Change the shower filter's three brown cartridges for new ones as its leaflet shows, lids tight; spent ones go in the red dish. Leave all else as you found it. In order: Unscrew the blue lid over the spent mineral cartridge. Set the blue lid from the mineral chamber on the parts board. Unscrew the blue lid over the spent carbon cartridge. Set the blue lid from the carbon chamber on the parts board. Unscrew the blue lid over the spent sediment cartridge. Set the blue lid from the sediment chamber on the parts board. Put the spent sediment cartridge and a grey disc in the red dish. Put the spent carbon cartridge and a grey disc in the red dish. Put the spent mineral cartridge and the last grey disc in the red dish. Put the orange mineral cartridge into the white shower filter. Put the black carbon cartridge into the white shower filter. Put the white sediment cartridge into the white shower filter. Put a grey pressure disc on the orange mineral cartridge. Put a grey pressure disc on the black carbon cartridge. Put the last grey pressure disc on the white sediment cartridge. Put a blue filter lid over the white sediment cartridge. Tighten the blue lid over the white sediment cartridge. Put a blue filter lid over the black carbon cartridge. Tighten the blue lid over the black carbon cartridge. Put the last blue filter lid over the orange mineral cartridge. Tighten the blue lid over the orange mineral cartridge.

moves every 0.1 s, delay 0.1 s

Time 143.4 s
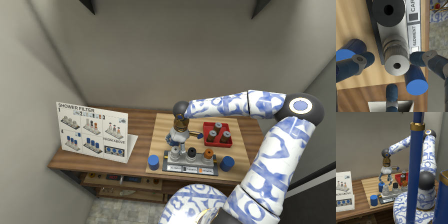C546 R516662347500600500430500428053t500466646i530518646m470517647e582568315 E504547

R547501518500503500500t500511500i491494500m510494500e526507482
R550502519500503500500t500511500i491494500m510494500e525508482
R550503519500503499500t500501500i498499500m503499499e523508483
R550504520500503499500t500508497i489494496m511494495
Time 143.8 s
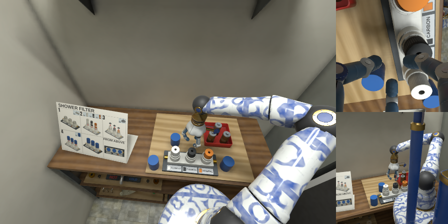C547 R536662354499600500427499432031t500477646i521512646m479512647e593571307 E505547

R551503520500503499500t500504500i497499500m504498500
R550503520501503499500t500503501i498499501m502499501
R550503519501503499500t500500501i499499500m500500501e515511489
R550502519t500510496i486492494m513493494e514513492
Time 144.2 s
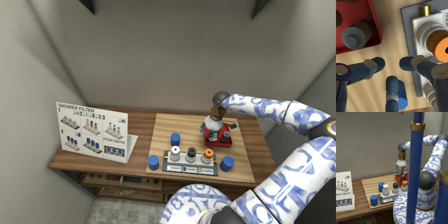C547 R558664363500600500424500435023t500480646i518510646m483510646e601575301 E505547

R550503520500503500500t500502500i498499500m502499500e511513495
R548503519500503499500t500506498i493496497m508496497e508512497
R544503517501503499500t500494503i507504504m493504504
R532502512t500495502
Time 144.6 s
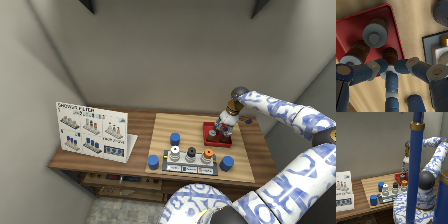C547 R579665371499600499422499438009t500486645i510506643m490506644e607581298 E505547

R519501508
R508500504
R502500502500501499500
Rm499500500
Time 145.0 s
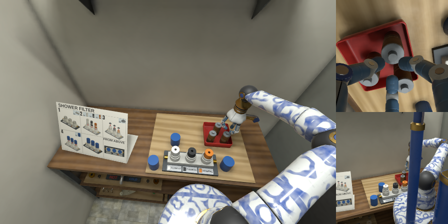C547 R587665374500600500421500439022t500481647i516509647m484510647e608584298 E505547

hold
R500500499
R500504499
R500509499
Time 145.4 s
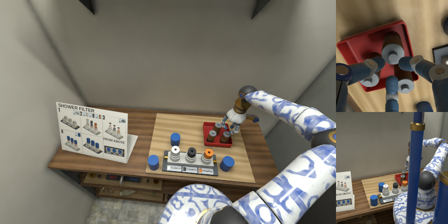C547 R587666374500600500421500439023t500480647i516509647m483510647e608584299 E505547

R499515499
R499519499t500504500i497498500m503498500
R500517499t500506500i495497500m505497500e504511501
R500511500t500506500
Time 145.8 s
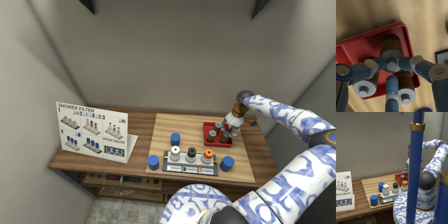C547 R587673374500600500421500439017t500484647i514508647m485508647e609587300 E505547

R500505500t500506500i495497500m505497500
Rt500501499i498499499m502499499
Rt500504498i494497497m506497497
Rt500507496i490494494m510494494
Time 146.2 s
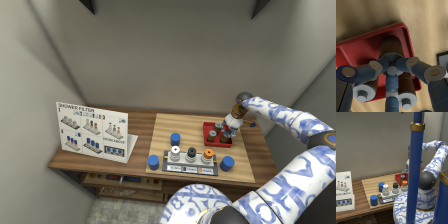C546 R587674374500600500421500439013t500486647i513507647m487507647e609588300 E504547

R500502500t500509495i488493493m512493493
hold
R500500500t500508496i489494494m511494494
R500494500
R500486499
R496478495
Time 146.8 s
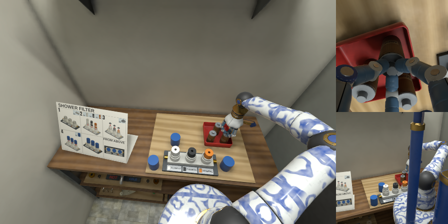C547 R587673374500600500421500439011t500487646i512507646m488507646e609586299 E505547

R490476490
R479481481
R470487471e500482483
R465489465
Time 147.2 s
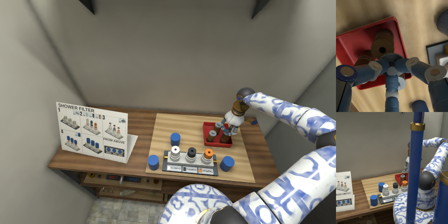C547 R580664367501600500421501439011t500487646i512507646m488507646e608578293 E505547

R463489463
R462490463
R462490463e494483486
R466491466
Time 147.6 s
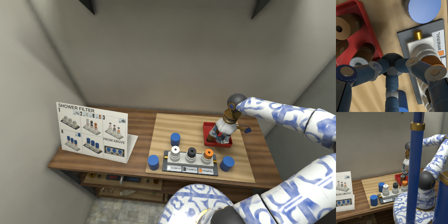C547 R566660353501600501421501439011t500487646i512507646m488507646e606570288 E505547

R472493471
R481500482
R489507491
R495506496
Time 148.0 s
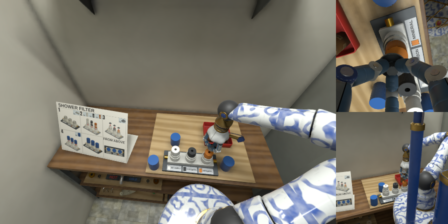C546 R554658341501600501421501439011t500487646i512507646m488507646e603564284 E505547

hold
R500500500
hold
hold
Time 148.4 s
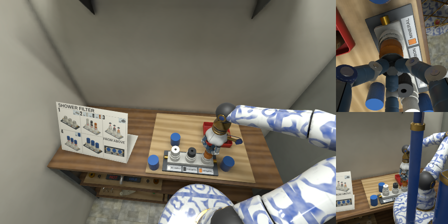C547 R553659340501600500421500439011t500487646i512507646m488507646e603565285 E505547

hold
R501504500
R501509501
R500511501
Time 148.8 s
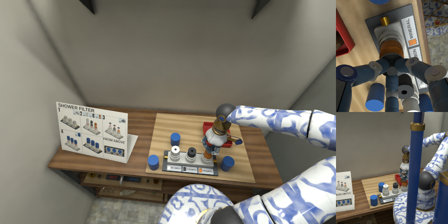C547 R553661340500600500421500439011t500487646i512507646m488507646e603565285 E505547

R500510500
R500509500
R500508500
Rm510493494
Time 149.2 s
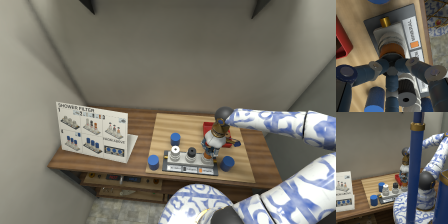C547 R553665341500600500421500439011t500487646i512507646m488507646e603567288 E505547

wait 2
Rt500504498i494497497m505497497
R501499500t500501500i499500500m501500500
R501498500t500499500i501500500m499501500
R500498500
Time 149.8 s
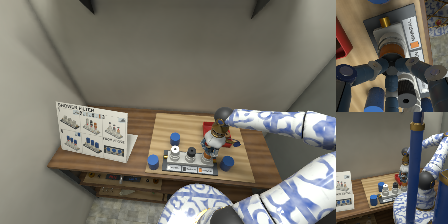C547 R553665341500600500421500439013t500486647i512507647m487507647e603567288 E505547

Rt500499499i501500499
R500499500t500499500i501501500m499500500
Rt500492500i507504500m493504500
Ri507504500m492504500
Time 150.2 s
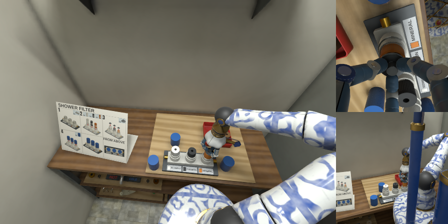C547 R553665341500600500421500439016t500484646i514508646m486508647e603567288 E505547

Ri505503500m495503500
hold
hold
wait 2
R500492500
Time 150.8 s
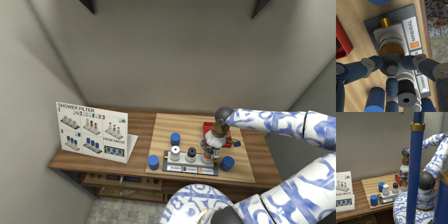C547 R553665341500600500421500439030t500477646i520511646m480511646e603567288 E505547

R501484501e501497493
R505483509
R510487520t500502500i498499500m502499500
R516496533i498499499m502499499
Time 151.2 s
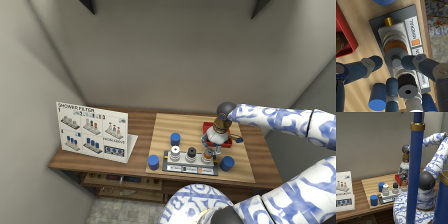C547 R556658345500600500421500439029t500477646i520511646m480511646e603566287 E505547

R521504543t500505498i494497497m507496497
R524508548t500500501i500501500m500500501e502522527
R525509549t500502499i497499499m503498499e501524527
R526509549t500499501i502501502m499501501e497523528
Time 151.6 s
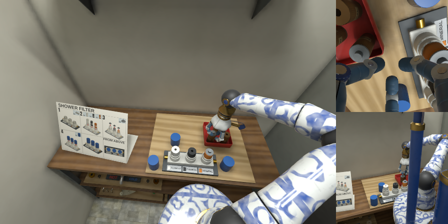C547 R565661365499600499421499439023t500480646i517510645m483510646e604575298 E505547

R525508549t500501499i500499500m502499499e494522528
R524508548t500504499i496497499m505497498e492522528
R522508544t500500501i500499500m500500501e490521527
R517506533t500502500i496498499m503498499e491516520
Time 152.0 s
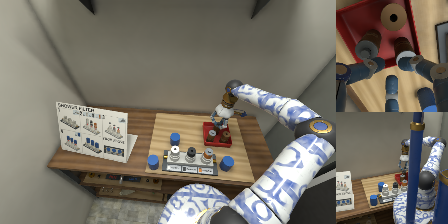C547 R575664383499600498421498439018t500482645i515508645m486508645e601583307 E505547

R511504521t500498501i502502502m497502502
R505502510
R501500503
hold
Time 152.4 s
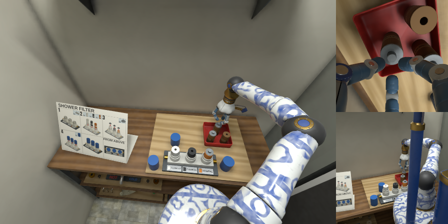C547 R578666391500600499421499439021t500481646i516510647m484509646e598589314 E505547

hold
R500504500
R500509500
R500515500
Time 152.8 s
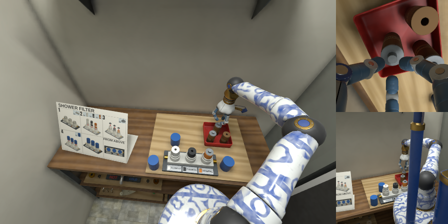C547 R579667391500600500421500439022t500481646i517510647m484510647e598589314 E505547

R500519499t500502500i497498500m502498500
R500517499t500505500i495497500m504497500
R500511500m504497500
R500505500t500505500i495497500m505497500
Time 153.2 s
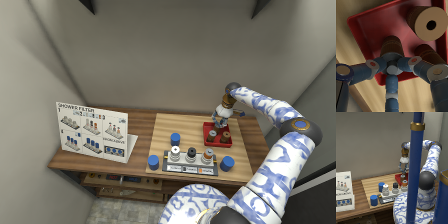C547 R579674391500600500421500439016t500484646i514508647m486508647e599592315 E505547

Rt500505500i495497500m501500500
Rt500501499i497498498m503499498
Rt500504498i494496496m508496496
Rt500507495i490494493m512494493
Rt500508496i489494494m512494494
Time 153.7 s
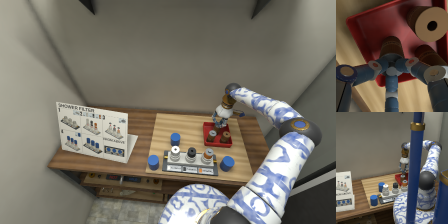C547 R579674391500600500421500439012t500486647i512507647m487507647e599592315 E505547

R500500500
R500494500
R500486500
R497477497e501490494
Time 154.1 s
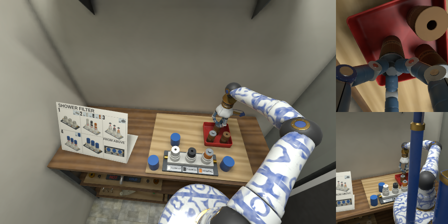C547 R578672391500600500421500439011t500486646i511506646m488507646e599591314 E505547

R493474493
R485480483
R475489474
R468493467
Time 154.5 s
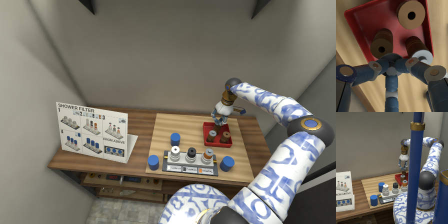C547 R572663384501600500421501439011t500486646i511506646m488507646e600583309 E505547

R464493464e502482484
R463494462e501484486
R463494462e498483488
R463494462e495482490
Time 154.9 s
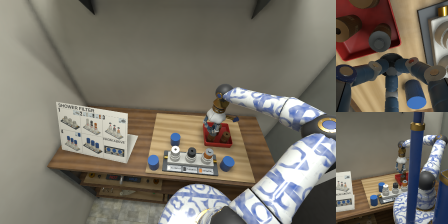C547 R558661370501600501421501439011t500486646i511506646m488507646e600577304 E505547

R463494462e494483491
R463494462
R464494463
R467495466
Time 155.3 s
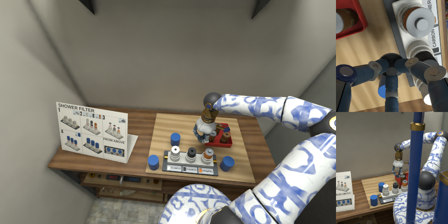C547 R542659353501600501421501439011t500486646i511506646m488507646e597568300 E505547

R472497472
R482503482
R491508491
R497506497
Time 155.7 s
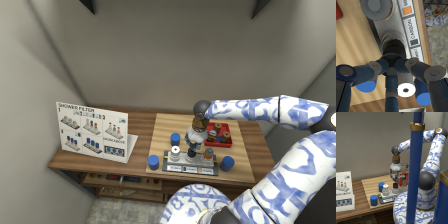C547 R532659343501600500421501439011t500486646i511506646m488507646e592563300 E504547

hold
hold
hold
R499504500e502505504
R498509500
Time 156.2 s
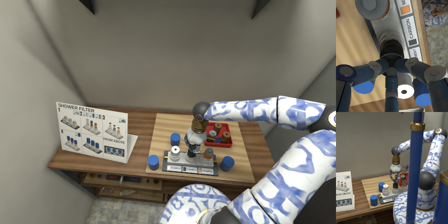C547 R532660342500600500421500439011t500486646i511506646m488507646e592564301 E505547

R499510500
R500510500
R500509499
R500507500
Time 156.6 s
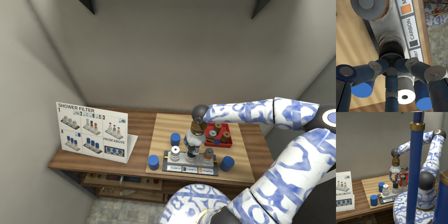C547 R532664342500600500421500439011t500486646i511506646m488507646e592566303 E504547

R500504500
hold
hold
R500501500t500506497i492497496m508495496
R500500500t500502499i497499499m503498499
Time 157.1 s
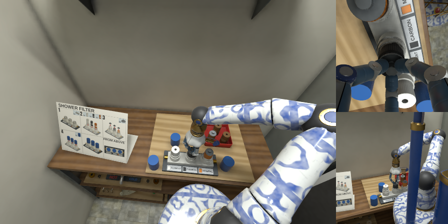C547 R532666342500600500421500439011t500486646i511506646m488506646e592566303 E505547

R500499500t500499500i501500500m499500500
R500498500
Rt500499500i501500500m499501500
Rt500499500i501501500
Rt500495500i504503500m496503500
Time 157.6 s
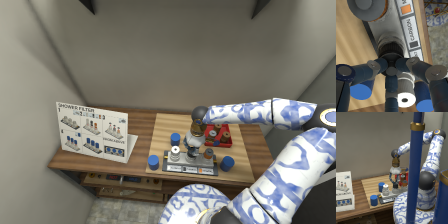C547 R532665342500600500421500439015t500484646i513507647m486507647e592566303 E505547

Rt500493500i507504500m494504500
hold
hold
hold
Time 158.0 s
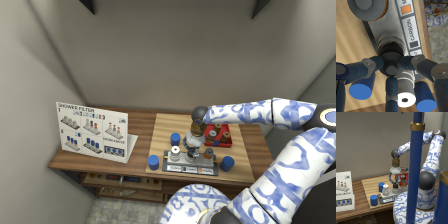C547 R532665342500600500421500439029t500477646i520511647m480511647e592566303 E505547

hold
hold
R500493500
R501486501
R506483505
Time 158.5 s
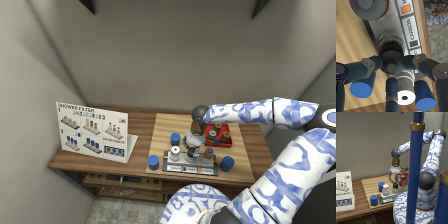C547 R532663342500600500421500439030t500477646i520511647m480511647e592565302 E505547

R512484511t500502500i497499500m503499500
R520493520i497498499m503498499
R529503527t500505498i492496497m508496497e513515501
R534508532t500500501i499500500m501500500
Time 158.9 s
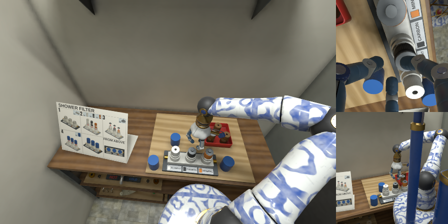C546 R538659349500600500421500439025t500479646i518510646m482510646e594565299 E505547

R536509533t500502499i497498499m503498499
R536509534t500499501i502501501m498501501
R537508534t500502500i498499500m502499500
R535508532t500504499i495497498m505497498
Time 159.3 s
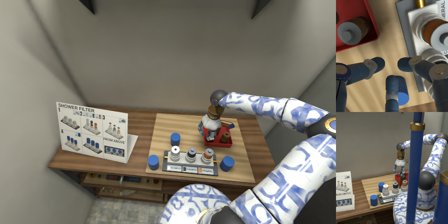C547 R554662364500600499421499439021t500480646i515509646m485509646e599573302 E504547

R531508529t500500501i501501501m499501501e505518509
R523506522t500499501i503502501
R515503514
Rt500499500
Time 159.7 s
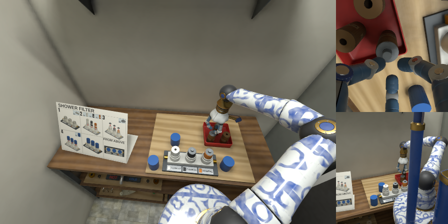C547 R566665375500600499421499439021t500481647i516509646m484509646e601581306 E505547

R501500501
R500500500m499500500
hold
R500501500
R500504500
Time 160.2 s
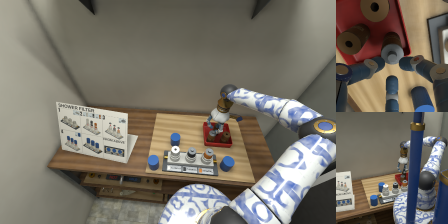C547 R567665375500600500421500439023t500481647i517510646m483510647e601581306 E505547

R500509500
R499516500
R499520499t500503500i498499500m502499500
R500517499t500505500i496498500m504498500
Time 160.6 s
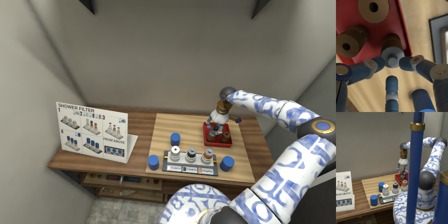C547 R567669375500600500421500439023t500481647i517510646m483510647e601582307 E505547

R500512500t500505500m504498500
R500506500t500505500i496498500m505498500
Rt500505500i496498500m504497500
Rt500499500i498499500m500499500
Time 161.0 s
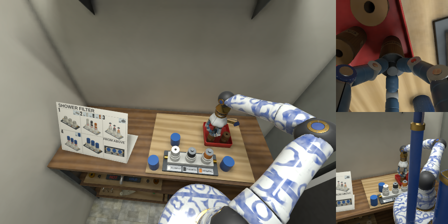C546 R567674376500600500421500439014t500486647i513508647m487508647e602584308 E505547

Rt500503498i496497497m504497497
Rt500506496i492495495m508495495
Rt500509496i490494494m511494494
R500500500
R500494500
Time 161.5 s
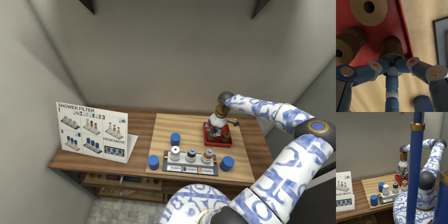C547 R567675375500600500421500439011t500487646i512507646m488507646e602584308 E505547

R500487500e501496496
R497478498e500492494
R492473495e498486493
R480478489e495484495
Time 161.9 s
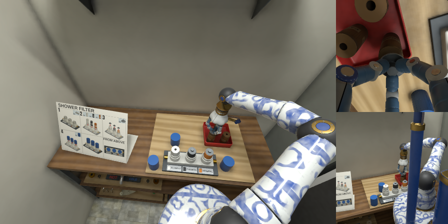C547 R566667375500600500420500439011t500487646i512507646m488507646e602582306 E505547

R468486483e492484498
R460489479e490484499
R456490476e488484501
R454490475e486485503
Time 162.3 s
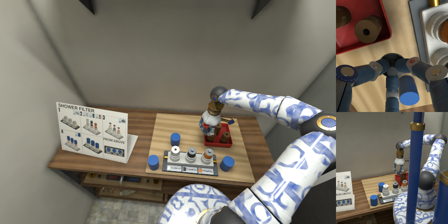C547 R551661367501600500421501439011t500487646i512507646m488507646e598575305 E505547

R455490475e485486504
R455490475e483486506
R454490475e481487507
R454490476
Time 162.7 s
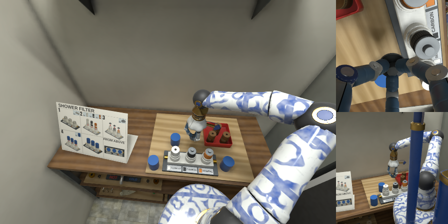C547 R529657355501600501420501439011t500487646i512507646m488507646e589567307 E505547

R456491476
R462499479
R470508484
R482513491
